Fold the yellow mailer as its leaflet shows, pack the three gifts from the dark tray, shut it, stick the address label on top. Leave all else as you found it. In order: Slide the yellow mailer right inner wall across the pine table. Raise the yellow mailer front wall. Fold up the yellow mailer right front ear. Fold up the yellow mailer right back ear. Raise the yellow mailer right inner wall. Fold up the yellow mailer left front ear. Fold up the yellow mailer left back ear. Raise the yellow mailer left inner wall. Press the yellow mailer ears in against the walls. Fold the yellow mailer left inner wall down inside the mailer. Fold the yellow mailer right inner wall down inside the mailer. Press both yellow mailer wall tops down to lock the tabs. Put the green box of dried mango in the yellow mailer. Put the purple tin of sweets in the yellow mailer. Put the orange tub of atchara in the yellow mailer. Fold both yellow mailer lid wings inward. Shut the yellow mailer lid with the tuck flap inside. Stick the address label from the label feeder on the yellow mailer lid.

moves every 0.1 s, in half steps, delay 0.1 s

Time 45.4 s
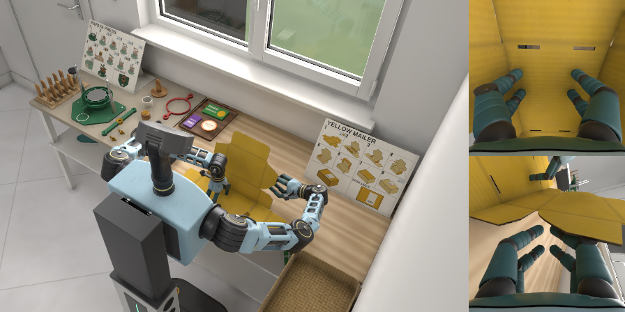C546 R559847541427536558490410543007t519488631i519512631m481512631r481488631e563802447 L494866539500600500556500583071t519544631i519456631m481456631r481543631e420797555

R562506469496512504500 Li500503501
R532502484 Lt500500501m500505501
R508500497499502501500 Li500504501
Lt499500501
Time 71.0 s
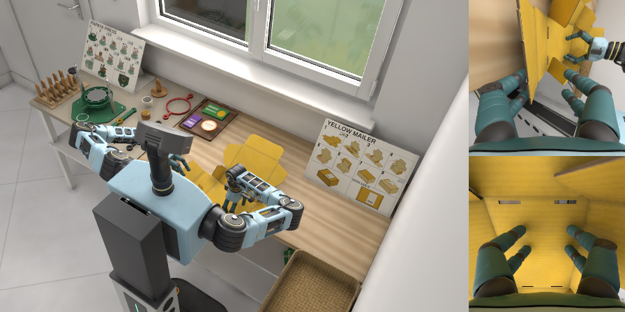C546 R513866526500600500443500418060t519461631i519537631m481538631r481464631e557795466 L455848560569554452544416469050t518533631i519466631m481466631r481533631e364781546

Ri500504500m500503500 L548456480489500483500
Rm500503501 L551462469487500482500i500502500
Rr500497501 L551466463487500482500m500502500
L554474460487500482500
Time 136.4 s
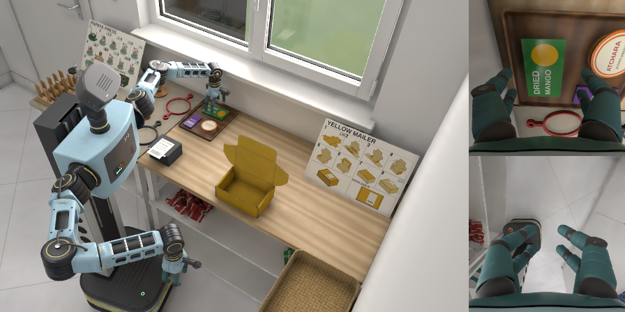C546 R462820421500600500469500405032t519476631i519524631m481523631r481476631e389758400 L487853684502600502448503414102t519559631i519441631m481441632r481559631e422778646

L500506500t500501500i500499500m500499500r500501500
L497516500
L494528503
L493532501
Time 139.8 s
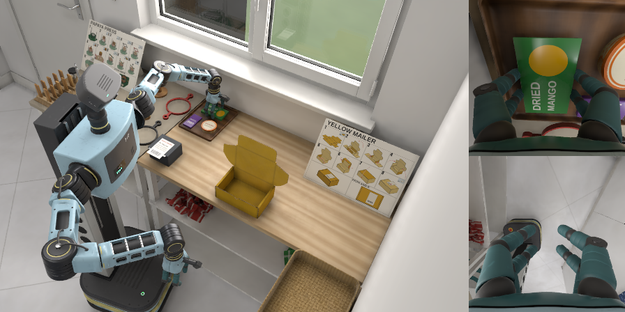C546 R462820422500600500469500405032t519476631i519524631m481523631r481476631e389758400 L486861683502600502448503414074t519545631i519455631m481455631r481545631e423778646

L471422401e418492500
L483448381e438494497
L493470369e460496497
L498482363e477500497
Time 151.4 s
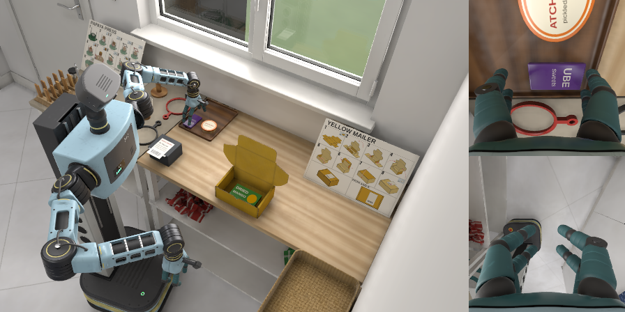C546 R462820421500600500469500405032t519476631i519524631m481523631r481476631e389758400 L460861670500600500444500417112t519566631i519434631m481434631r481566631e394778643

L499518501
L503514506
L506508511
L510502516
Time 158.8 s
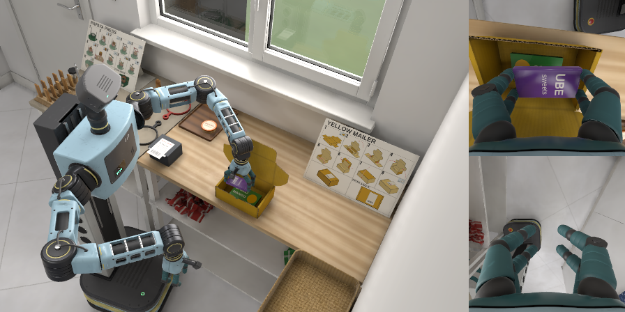C546 R462821421500600500469500405032t519476631i519524631m481523631r481476631e388758400 L520843541499600500414499551094t519556631i519445631m481446631r481556631e479768602

hold
L501498501499502499500
hold
hold
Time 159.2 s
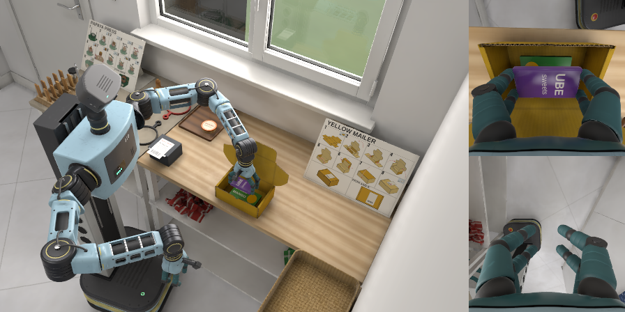C546 R462820421500600500469500405032t519476631i519524631m481523631r481476631e388758400 L521843540500600500416500554094t519556631i519445631m481446631r481556631e479768601

hold
L506506508
L509514517
L513522524
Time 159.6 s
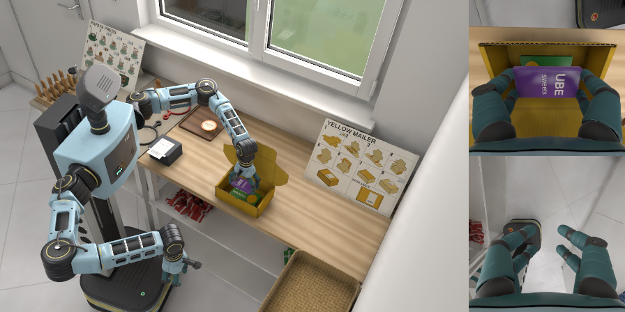C546 R462820421500600500469500405032t519476631i519524631m481523631r481476631e388758400 L522844540500600500416500554094t519556631i519445631m481446631r481556631e479768601

L514528525
L510544518
L504560510
L499574504
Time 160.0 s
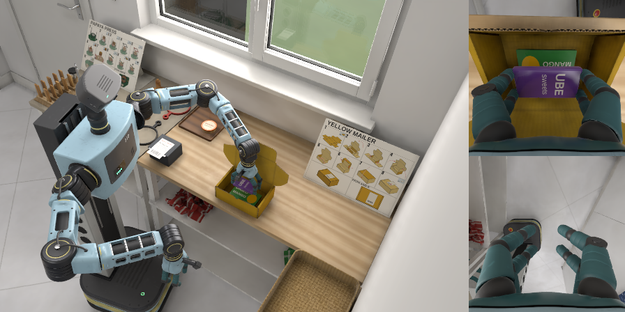C546 R462820421500600500469500405032t519476631i519524631m481523631r481476631e388758400 L524851544499600500416500554094t519556631i519445631m481446631r481556631e479771601

L499574501500500497500
L497556500
L499534501
L499518501
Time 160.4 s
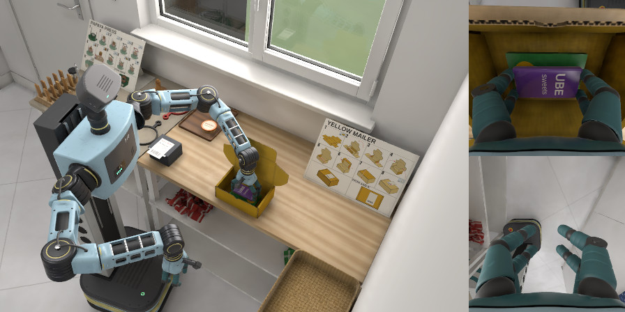C546 R462820421500600500469500405032t519476631i519524631m481523631r481476631e388758400 L525861544500600500416500554094t519556631i519445631m481446631r481556631e479776599

L497512503
hold
L497502500
hold
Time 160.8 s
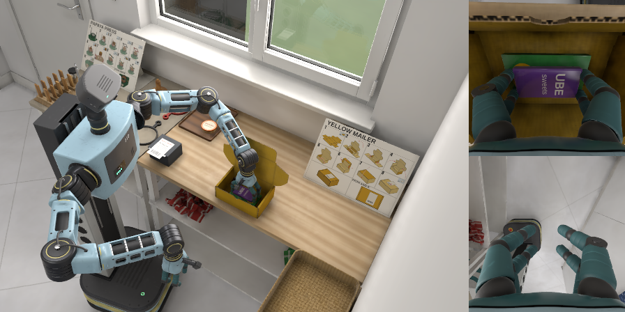C546 R462820421500600500469500405032t519476631i519524631m481523631r481476631e388758400 L524863544500600500416500554094t519556631i519445631m481446631r481556631e479777598

hold
Lt500491502i501514502m501514502r501486502
Lt501500500i500499500m500499500r500499500
Lt500502500i500498500m500498500r500502500
Lt500504500i500496500m500496500r500504500
Lt500505500i500496500m500496500r500505500
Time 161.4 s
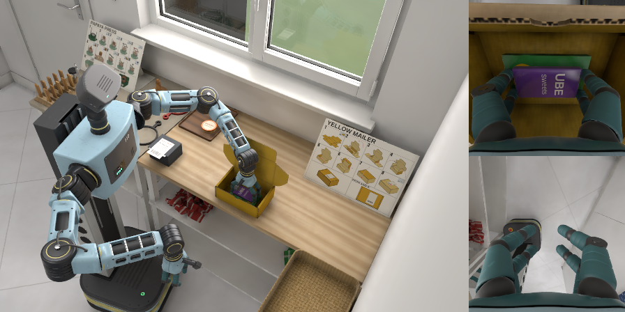C546 R462820421500600500469500405032t519476631i519524631m481523631r481476631e388758400 L524863544500600500416500554099t519558631i519443631m481443631r481558631e479777598

hold
Lt500502500r500501500
Li500499500m500498500
L499476501i500499500r500500501
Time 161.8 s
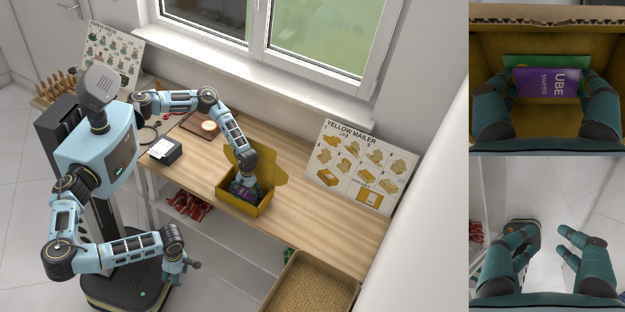C546 R462820421500600500469500405032t519476631i519524631m481523631r481476631e388758400 L524863544500600500416501554107t519562631i519439631m481439631r481561631e479777598

L499432501r500501500
L487396501
L463384503e492446537
L434404510501492501500
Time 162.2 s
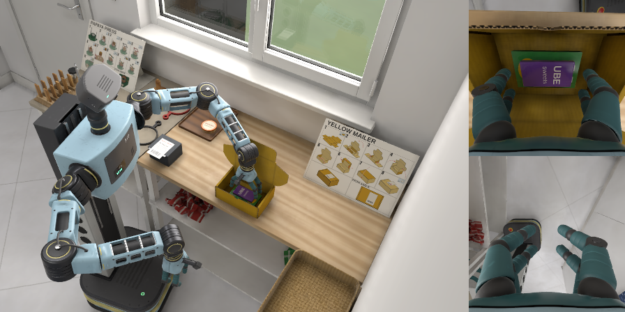C546 R462820421500600500469500405032t519476631i519524631m481523631r481476631e388758400 L523849544501600499416501554108t519562631i519438631m481438631r481562631e478771603

L410438523500478503500
L400470538500466503500
L400490550500456503500
L407498554500452503500
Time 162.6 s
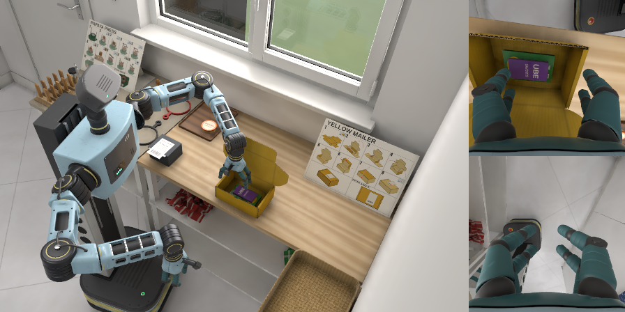C546 R462820421500600500469500405032t519476631i519524631m481523631r481476631e388758400 L508842549501600499408501540108t519562631i519438631m481438631r481562631e473767615

L410500554500452503500
L412500554500452503500
L412500554500452503500
L411500555500450503500
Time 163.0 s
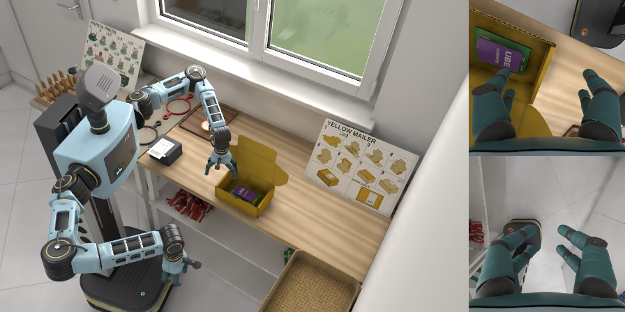C546 R462820421500600500469500405032t519476631i519524631m481523631r481476631e388758400 L494841557501600499401501514108t519562631i519438631m481438631r481562631e464768626

L411500555500450503500
L415500557501450501500
L424500560501450501500
L442502569501450501500
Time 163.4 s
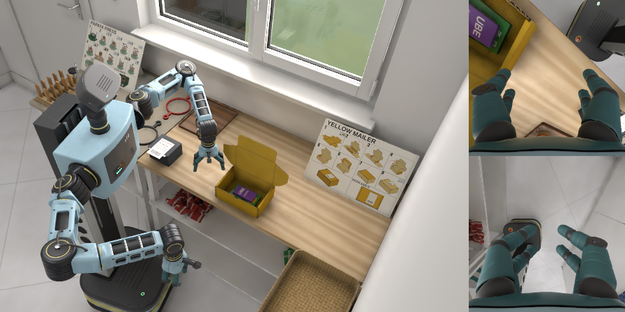C546 R462820421500600500469500405032t519476631i519524631m481523631r481476631e388758400 L480841567501600499401501485108t519562631i519438631m481438631r481562631e451770636

L465502581500450503500
L492500596500452503500
L516500609501452501500e407510531
L529500619501452501500e411516524
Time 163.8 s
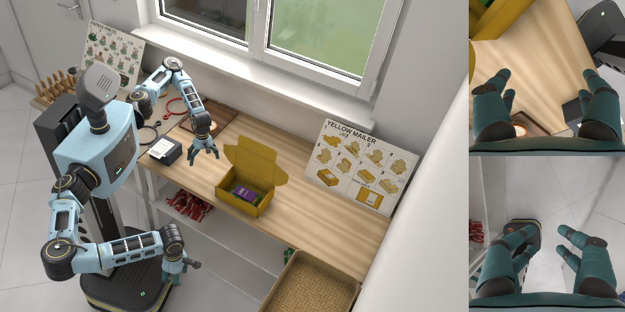C546 R462820421500600500469500405032t519476631i519524631m481523631r481476631e388758400 L477842581501600499409500458108t519562631i519438631m481438631r481562631e435771644

L532502627501452501500
L522504631501456501500
L509506636503462500500
L493508637503468500500e414510505
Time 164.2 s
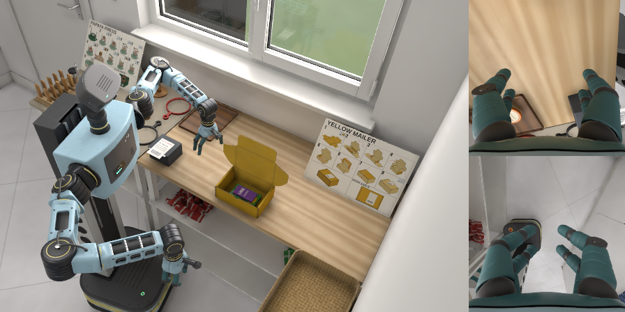C546 R462820421500600500469500405032t519476631i519524631m481523631r481476631e389758400 L482842603500600499423499436108t519562631i519438631m481438631r481562631e420773647

L482508637501470499500e414512499
L476508637501472499500e417510496
L474510637503474500500e429502495
L476512637503476500500e448504493
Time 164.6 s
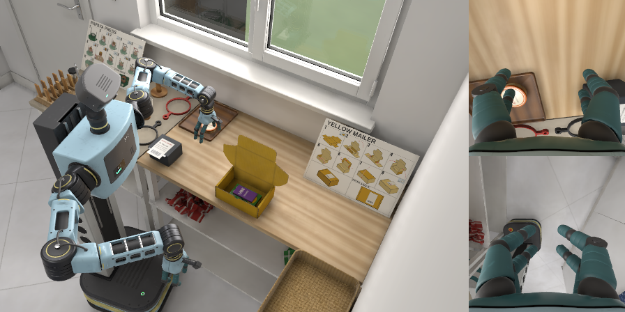C546 R462820421500600500469500405032t519476631i519524631m481523631r481476631e389758400 L479844625500600499435499424108t519562631i519438631m481438631r481562631e406775646

L481518636501476501500e466504494
L495530630503480500500e493504499
L515548622503486500500e530504504
L524550595e540502506
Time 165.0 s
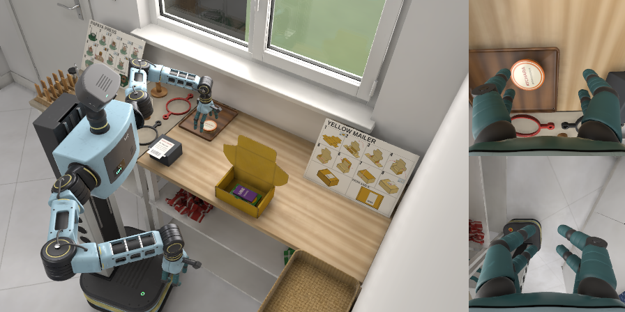C546 R462820421500600500469500405032t519476631i519524631m481523631r481476631e389758400 L478848647500600499444499417108t519562631i519438631m481438631r481562631e403775646

L521534558e535504504
hold
hold
hold
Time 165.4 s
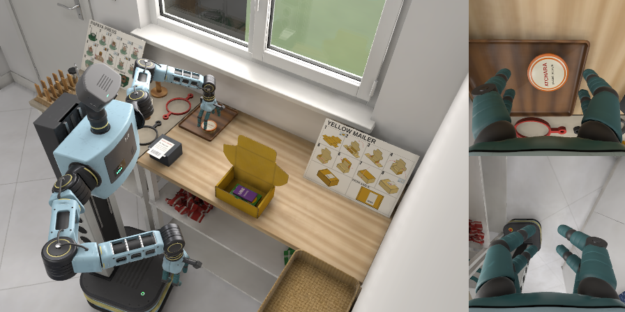C546 R462820422500600500469500405032t519476631i519524631m481523631r481476631e389758400 L480853654500600499445499416108t519562631i519438631m481438631r481562631e407776646

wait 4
L499498499
hold
hold
L499504499t500496500i500505500m500505500r500495500
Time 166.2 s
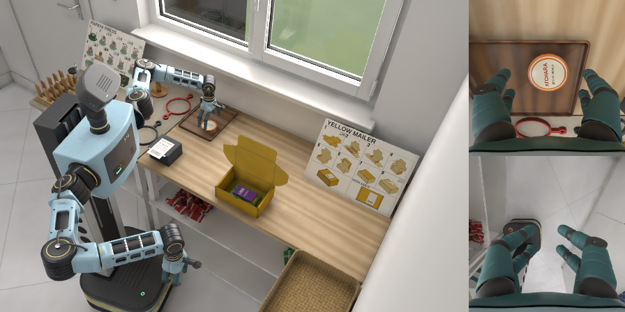C546 R462820421500600500469500405032t519476631i519524631m481523631r481476631e389758400 L481853654500600500445500416108t519562631i519438631m481438631r481562631e407776646

L499508499
L499512499t500496500i500505500m500505500r500495500
L499512499t500496500i500505500m500505500r500496500
L497512500t500496500i500505500m500505500r500496500
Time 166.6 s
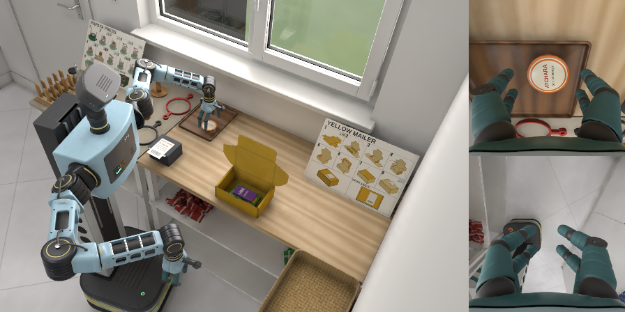C546 R462820421500600500469500405032t519476631i519524631m481523631r481476631e389758400 L481855654500600500445500416097t519557631i519444631m481444631r481557631e408776646

L497514500t500496500r500496500
L496522499i500506501m500505501r500495501
L496534499t500489501i500518501m500517501r500482501
L499544499t500497501i500507501m500506501r500494501
